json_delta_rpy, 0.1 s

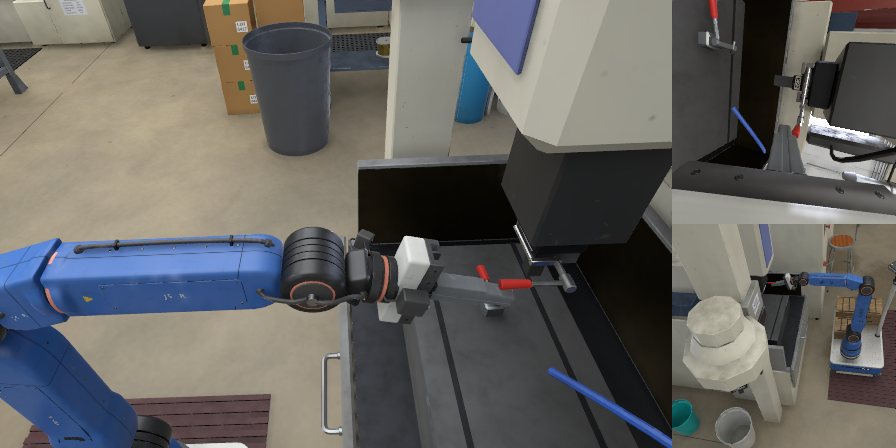R 274 -791 1159, 1 -97 -26, 0 -26 97, 0. Camera -105 -566 1657, 74 1 -68, -2 -100 -4

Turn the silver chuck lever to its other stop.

{"arm": {"position": {"x": 0.3, "y": -0.8, "z": 8.1}}}
